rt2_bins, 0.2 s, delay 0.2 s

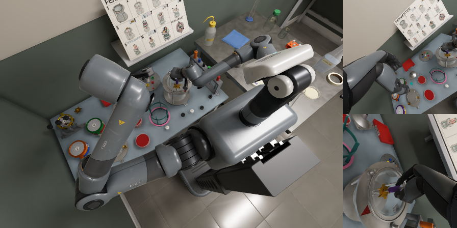R 534 -43 179, 17 -25 -95, 85 53 1, 2, tips 16 34 123, 25 61 125, 6 45 64, -14 43 57. L 332 299 606, 0 0 -100, -100 0 0, 59, tips 17 -9 124, 27 -84 125, 6 -85 125, -16 -86 121. Base. Camera 9 293 1043, 35 -19 -92, -51 -86 -2

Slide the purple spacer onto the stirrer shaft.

0 128 128 121 128 128 128 255 128 128 128 128 128 128 128 128 128 128 128 128 128 128 128 128 128 128 96 128 128 128 128 128 128 128 128 128 128 128 128 128 128 128
